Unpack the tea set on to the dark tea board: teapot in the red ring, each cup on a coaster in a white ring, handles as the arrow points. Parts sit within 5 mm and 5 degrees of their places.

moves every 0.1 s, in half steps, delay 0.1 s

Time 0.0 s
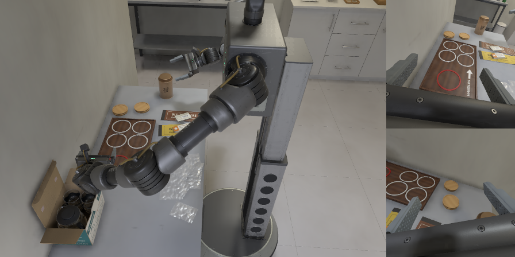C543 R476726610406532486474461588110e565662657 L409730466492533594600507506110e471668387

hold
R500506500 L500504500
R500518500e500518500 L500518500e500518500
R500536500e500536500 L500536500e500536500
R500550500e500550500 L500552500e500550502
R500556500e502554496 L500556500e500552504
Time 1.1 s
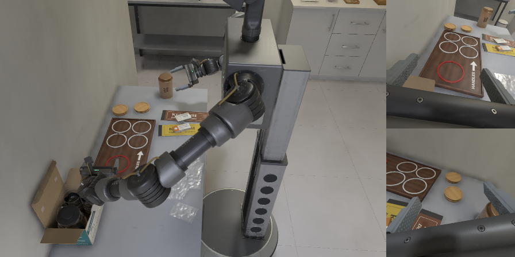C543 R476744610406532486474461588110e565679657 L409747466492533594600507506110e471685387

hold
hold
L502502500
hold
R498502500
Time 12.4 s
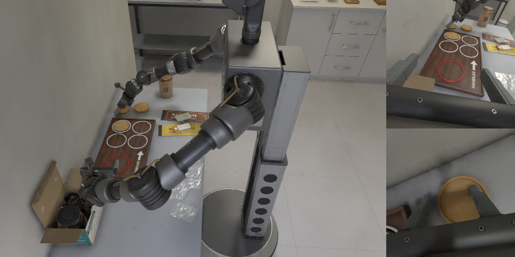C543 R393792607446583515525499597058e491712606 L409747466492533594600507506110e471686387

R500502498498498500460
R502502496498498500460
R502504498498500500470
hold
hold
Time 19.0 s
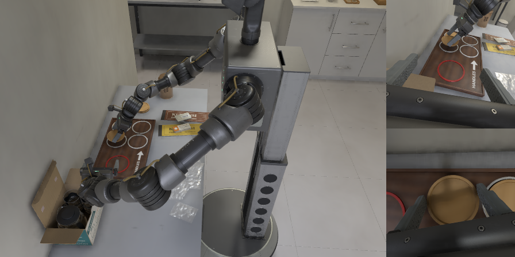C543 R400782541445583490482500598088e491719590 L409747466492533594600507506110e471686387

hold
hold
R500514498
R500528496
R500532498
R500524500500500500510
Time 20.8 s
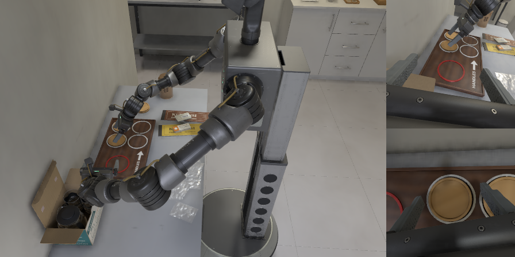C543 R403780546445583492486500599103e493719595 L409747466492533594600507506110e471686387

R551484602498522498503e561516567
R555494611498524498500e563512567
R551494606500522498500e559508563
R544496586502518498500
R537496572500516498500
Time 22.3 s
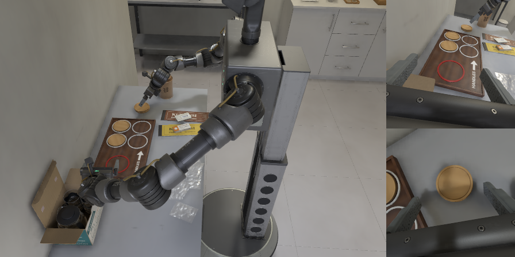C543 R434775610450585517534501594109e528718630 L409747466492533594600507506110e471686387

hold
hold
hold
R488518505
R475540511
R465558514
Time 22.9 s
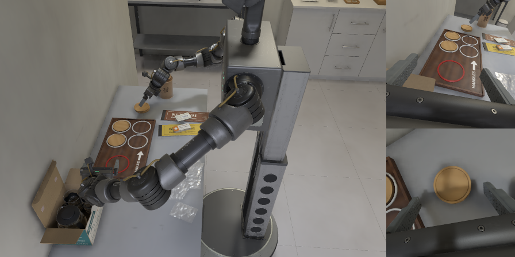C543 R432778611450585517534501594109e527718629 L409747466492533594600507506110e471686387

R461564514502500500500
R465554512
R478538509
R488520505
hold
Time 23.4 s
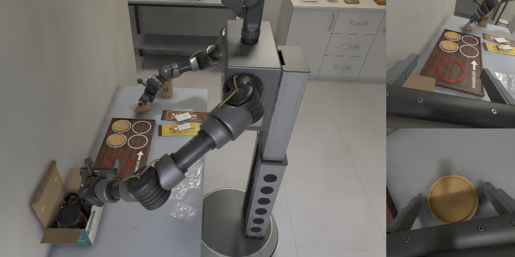C543 R425790614450585518534500594109e521719625 L409747466492533594600507506110e471686387

hold
R502498500500500500460
R500500500500500500460
R500500500500500500460
R500500500500500500460
R500498500500500500490
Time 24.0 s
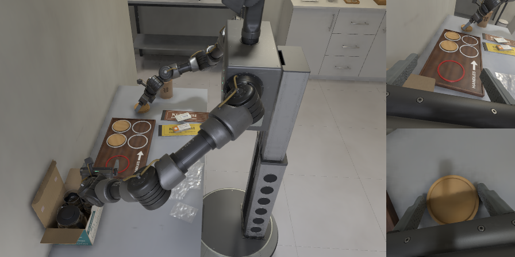C543 R424790614450585518534500594088e521719625 L409747466492533594600507506110e471686387

R500498500500500500490
R500500500500500500490
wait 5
R500478500
R500454498
R501434488500496500500
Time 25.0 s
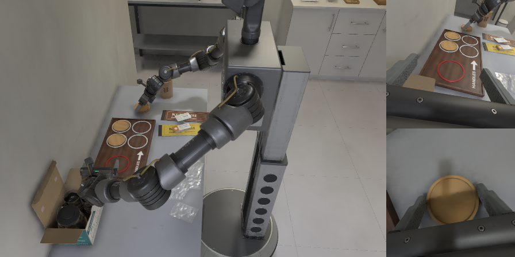C543 R424787614450585518534500594088e521718626 L409747466492533594600507506110e471686387

R503430474500488500500
R505440444500476500500e498500500
R508456418500466500500
R508476406500462498500
R508484412500462498500
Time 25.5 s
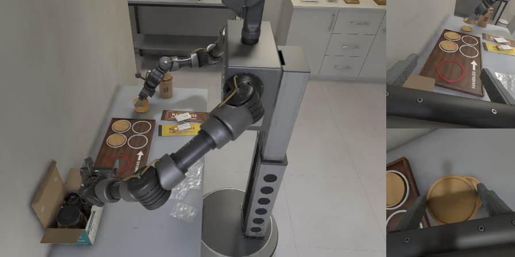C543 R426773601447585509516499599088e520718626 L409747466492533594600507506110e471686387

R507494428498468500500
R507500438498472500500
R507508428498470500500
R508516414500464500500
R510530408500462500500e491520472
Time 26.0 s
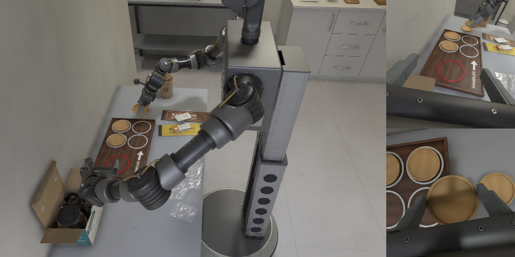C543 R428773582448585493487500599088e517719623 L409747466492533594600507506110e471686387

R508538418500466500500e495520470
R507542444500476500500
R503536472500488500500
R502524492500496500500
hold
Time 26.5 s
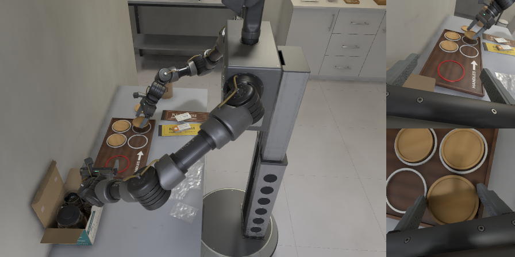C543 R430782567450585483466500594088e517722618 L409747466492533594600507506110e471686387

hold
hold
R502514500498500500500
R502530498
R502534498
R500526500500500502510
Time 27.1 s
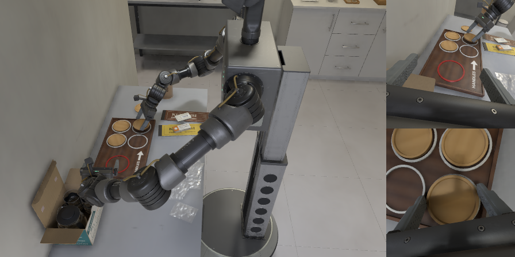C543 R430787567451585482466500594088e518723617 L409747466492533594600507506110e471686387

R500512500500500502508
hold
hold
hold
hold
R500478502
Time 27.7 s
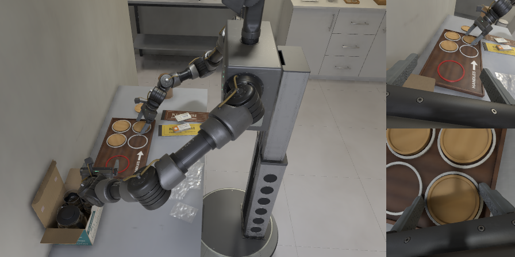C543 R430789567450584482466500594096e518724617 L409747466492533594600507506110e471686387

R506456506500502498504
R519446525500512500500
R536456546500522500509
R551472570500532500500e558494539
R556486587500540498503
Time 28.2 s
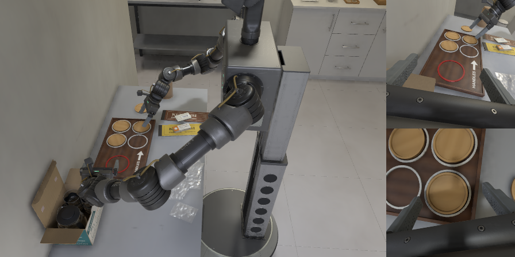C543 R436779575448584489479500598105e524721624 L409747466492533594600507506110e471686387

R542496582500538498500
R521498567500532500500
R503500566500530500500
R493498572500532500500
R478496583500538500500
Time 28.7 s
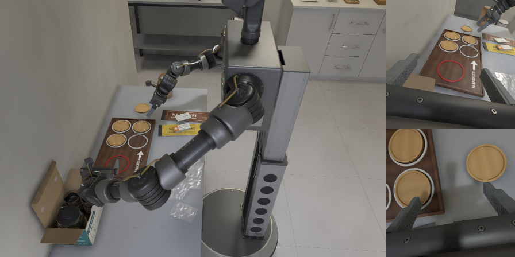C543 R441778594447585504509501600108e532719630 L409747466492533594600507506110e471686387

R468494589500540500500
R469496575500532500500e480502493
R476498551502522500500
R487498525502512500500
hold
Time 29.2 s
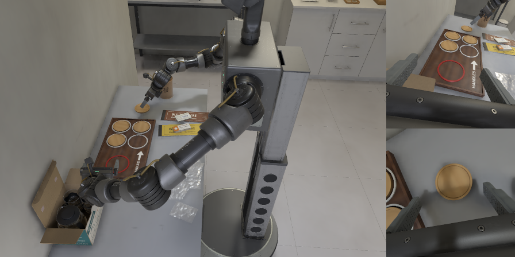C543 R434777610450585517533500594108e529719629 L409747466492533594600507506110e471686386

hold
hold
hold
R488520503
R476540509
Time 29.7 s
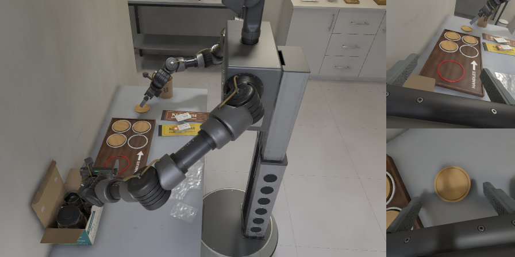C543 R434778611450585518534500594108e529719629 L409747466492533594600507506110e471686386

R467558515
R463562516
R469556513500500500500
R476540507
R488520503
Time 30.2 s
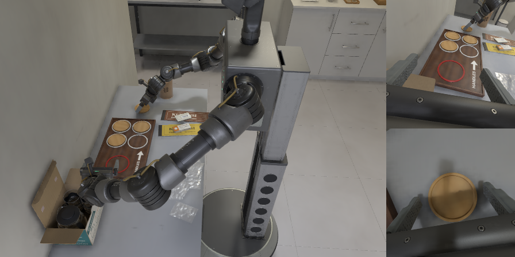C543 R426792614450585518534500594108e522720625 L409747466492533594600507506110e471686386

hold
hold
R502500500500500500460
R500500500500500500460
R500500500500500500460
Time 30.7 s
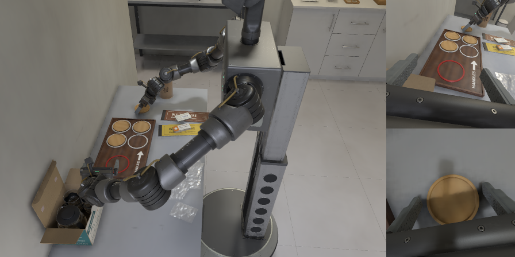C543 R425793614450585518534500594091e521720624 L409747466492533594600507506110e471686386

R500500500500500500460
R500500500500500500490
R500500500500500500490
R500500500500500500490
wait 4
R502476498
R502452494500498500500
R501440474500494500500
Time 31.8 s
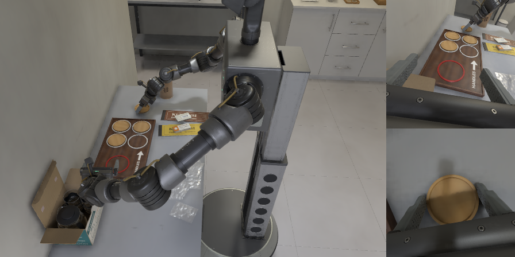C543 R425790614450585518534500594088e522719626 L409747466492533594600507506110e471686386

R500448446500488500500
R500466412500482500500e493514478
R501482386500476500500
R502494376500472500500
R501494380500474500500
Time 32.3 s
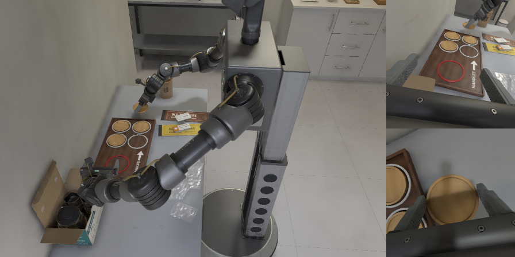C543 R426780594448585510519500598088e520722621 L409747466492533594600507506110e471686387

R502494402498478500500
R502496420498482500500
R501496424500482500500e485514467
R502496410500480500500
R503494392500476500500
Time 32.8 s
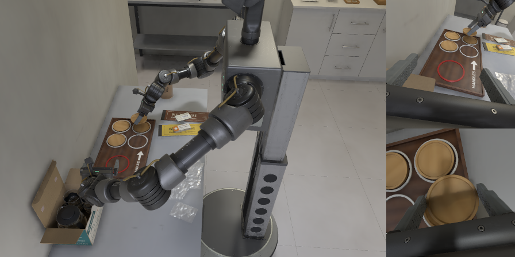C543 R427779570447585500501500600088e515725612 L409747466492533594600507506110e471686387

R503494380500474500500
R503498380500474500500
R503504396498476500500
R501518430498484500500
R502526462500492500500
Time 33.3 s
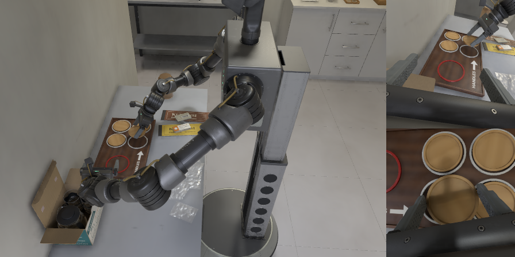C543 R428779542448585489479500598088e508727601 L409747466492533594600507506110e471686387

R503522488
R500508496500498500500
hold
R500498500
hold
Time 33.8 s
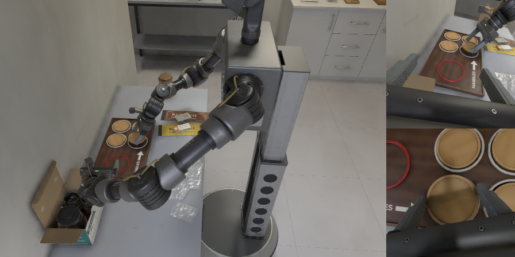C543 R428783539449585488477500597088e507727600 L409747466492533594600507506110e471686387

R502508500
R502522500e506504498
R502530500500502500500
R500528500
R500520502500500502510
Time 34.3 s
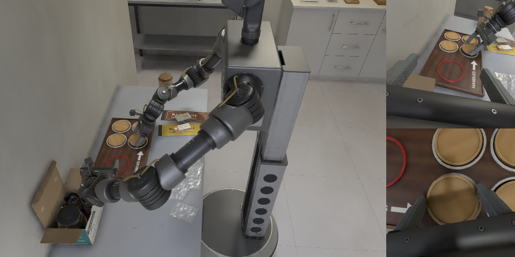C543 R428788539449585488478500598088e508728600 L409747466492533594600507506110e471686387

R500510500500500502508
hold
hold
hold
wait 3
R502478506
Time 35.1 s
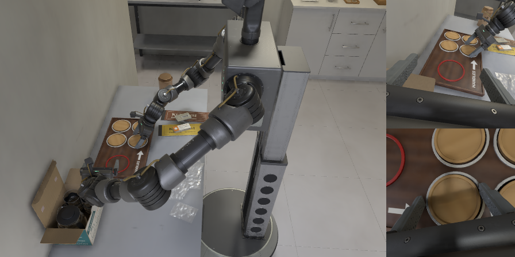C543 R428789539448584488478500598096e508728600 L409747466492533594600507506110e471686387

R501454514
R502434536502504498500
R505430560504510496500e515504513
R508434586504514496500e521504513
R509442603504516496500e519502515
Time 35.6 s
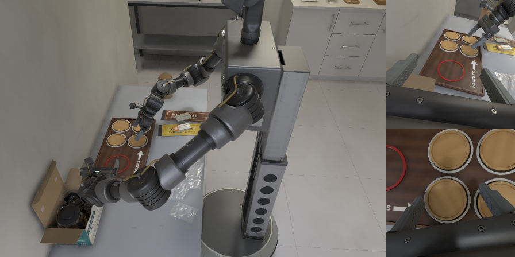C543 R429776548448585492482499598096e511728603 L409747466492533594600507506110e471686387

R509446613504516496500e507496516
R509448615506516496500e489482530
R509450611506516496500e471452561
R507454602504516496500e462416594
R508462586504514496500e466408597
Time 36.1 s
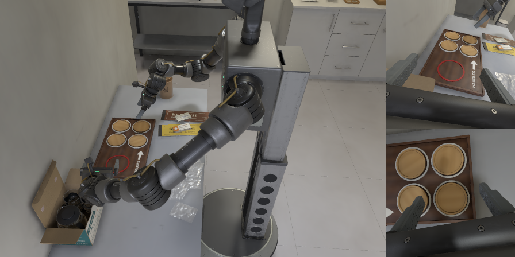C543 R431762575449586502496495600096e508719616 L409747466492533594600507506110e471686387

R509470572502512496500e479420575
R509470568502510496500e487428563
R507466574502510496500e493424562
R508458592504514494500e499414570
R509452605504516494500e507404572
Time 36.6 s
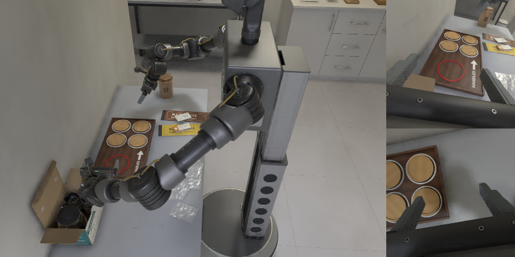C543 R432753595452587509506493600096e505699635 L409747466492533594600507506110e471686387

R511448613504516496500e515398569
R511448611504516496500e519400561
R511450605502516494500e522404553
R510456593502514494500e518418539
R507466572502510496500e517438527
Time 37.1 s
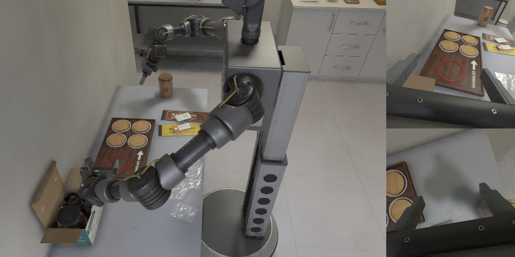C543 R434741622458589519520489597096e509674649 L409747466492533594600507506110e471686387

R506476550502508498500e513456519
R503488526
hold
hold
hold
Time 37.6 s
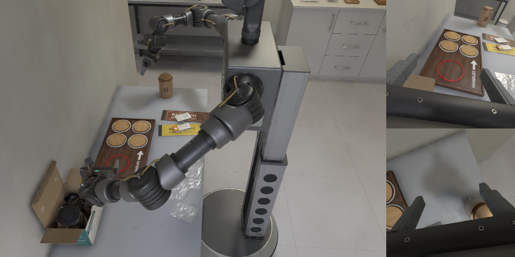C543 R435737631460589521524488596096e511669652 L409747466492533594600507506110e471686387

hold
L504492498492498502500
L510484498480498501500
L514474495468496503500
L520468493460496502500
L522462491456496504500
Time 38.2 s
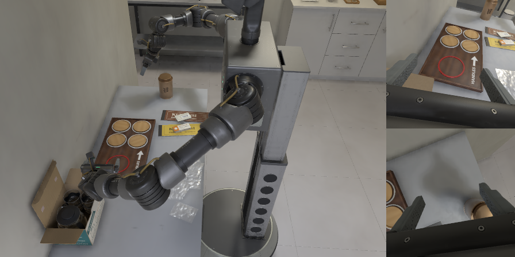C543 R435737631460589521524488596096e511669652 L411744465489547588599509507110e471675380

L522462491452496504500
L522462491454496504500
L521466489458496504500
L516470491466496504500
L514474493470496503500
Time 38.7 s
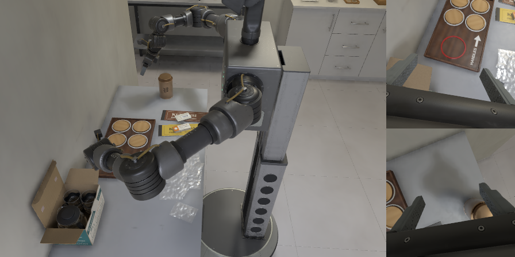C543 R435737631460589521524488596096e511669652 L417734463484576563599515507110e469657378

L516472493466496502500
L518466491460496502500
L521458489454496504500e468426549
L523456489452494506500e465416564
L523456489454494506500
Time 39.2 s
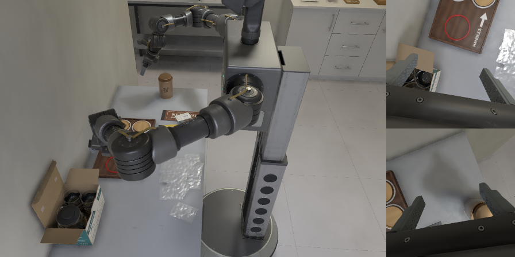C543 R435736631460589521524487596096e511669652 L421726460480592533598520505110e463641388

L521460489458496504500
L514468491468496503500
L510478492478496501500
L506490496488498499500
hold
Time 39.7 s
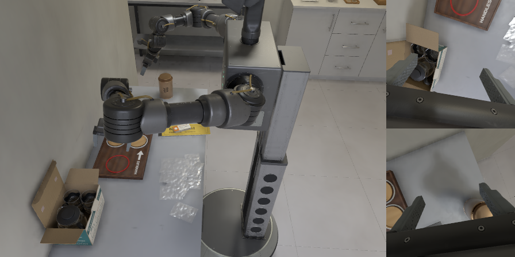C543 R435737631460589521524488596096e511669652 L425717458476597505597524502110e458629400

hold
L500502498500500500500
hold
L502500500
B500500498
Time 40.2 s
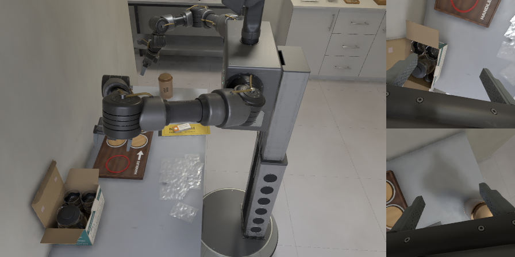C543 R435737631460589521524488596096e511669652 L425717458476597504597524502110e458629401

B499500490
B498500479
R502500502 L500500502 B497500467
R504500504 B496500457
R504500504 L502498504 B494500447
